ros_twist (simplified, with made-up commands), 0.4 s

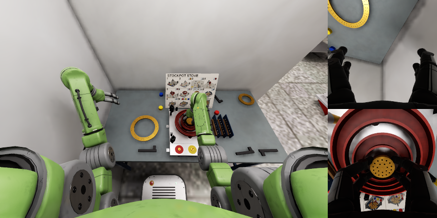R 515 -195 93, 0 0 -100, 17 98 0, 35, tips 18 -25 146, 18 26 146, -18 25 146, -18 -26 146. L 502 351 317, 26 9 -96, -33 94 0, 126, tips 18 81 143, 18 -81 143, -18 -81 143, -18 81 142. Base. Head 0 55. Camera 105 1 839, 57 0 -82, 0 -100 0

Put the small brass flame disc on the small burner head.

right_twist: {linear: {x: 0.000, y: 0.000, z: 0.000}, angular: {x: 0.00, y: 0.00, z: 0.00}}
right_gripper: {position: 0.022}
right_thumb: {thumb_x: 0.003, thumb_y: -0.055, thumb_z: 0.020}
right_index: {index_x: -0.008, index_y: 0.080, index_z: 0.032}
right_middle: {middle_x: -0.007, middle_y: 0.078, middle_z: 0.033}
right_ring: {ring_x: -0.007, ring_y: -0.080, ring_z: 0.033}
left_twist: {linear: {x: 0.000, y: 0.000, z: 0.000}, angular: {x: 0.00, y: 0.00, z: 0.00}}
left_gripper: {position: 0.124}
left_thumb: {thumb_x: 0.000, thumb_y: -0.032, thumb_z: 0.008}
left_index: {index_x: 0.000, index_y: 0.030, index_z: 0.011}
left_middle: {middle_x: 0.000, middle_y: 0.033, middle_z: 0.011}
left_ring: {ring_x: 0.000, ring_y: -0.024, ring_z: 0.010}
cmd_vel: {linear: {x: 0.000, y: 0.000}, angular: {z: 0.000}}
head: {pan: 0.00, tilt: 0.00}
